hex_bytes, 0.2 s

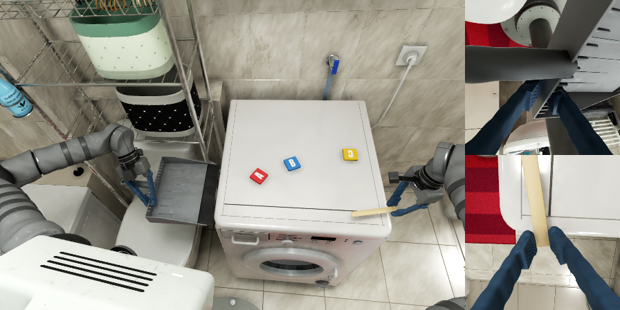R 428 870 374, -18 98 -4, -10 3 99, 16. L -365 895 440, 23 84 -50, 97 -25 3, 2. Camera 923, -7 82 57, 100 9 0

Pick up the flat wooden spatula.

9B887B7C77A17CAB41FFF800800800800800800FFF
